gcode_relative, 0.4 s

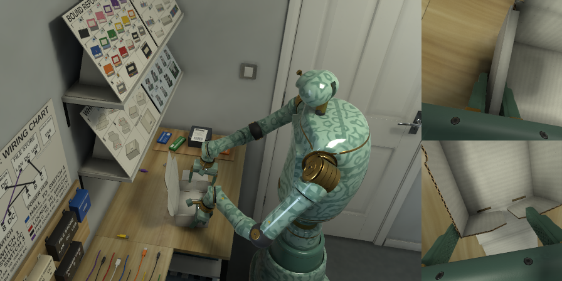R 506 -86 76, 16 2 -99, 98 6 17, 100. L 514 130 20, 43 5 -90, 10 -99 0, 15. Base. Camera 359 1272 1375, 7 -79 -61, -99 -12 5

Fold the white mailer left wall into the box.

T1 G91 G1 X0.0 Y0.2 Z0.6 A0.2 B-1.2 C-0.1 S99.8
T2 G91 G1 X-0.3 Y0.0 Z9.4
